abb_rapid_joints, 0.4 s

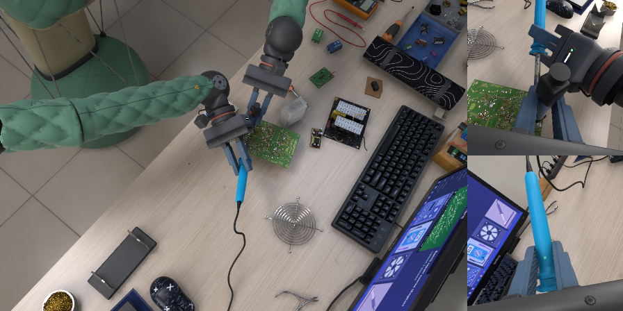R joints 102 23 -114 102 25 -91 -33, 923 -55 122, 89 -36 -29, -47 -69 -55, 19. L joints 100 45 -103 103 -67 30 -21, 852 57 140, 31 -75 -59, -92 -39 1, 18. Torso joints 473. Base. Camera 1111 -374 1036, -23 33 -92, 72 69 7
T_ROB_R: MoveAbsJ [101.8,23.2,-113.7,102.0,25.0,-91.0,-32.9], vmax, fine, tool0;
T_ROB_R: g_MoveTo 19.2;
T_ROB_L: MoveAbsJ [100.0,45.4,-103.4,102.9,-66.9,30.0,-21.5], vmax, fine, tool0;
T_ROB_L: g_MoveTo 17.9;
Set_torso [472.6];
Set_base [0.0,0.0,0.0];

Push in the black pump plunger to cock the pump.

T_ROB_R: MoveAbsJ [101.7,22.9,-113.5,102.0,25.3,-91.3,-32.9], vmax, fine, tool0;
T_ROB_R: g_MoveTo 0.5;
T_ROB_L: MoveAbsJ [98.9,45.8,-102.7,102.9,-66.3,29.4,-22.6], vmax, fine, tool0;
T_ROB_L: g_MoveTo 0.5;
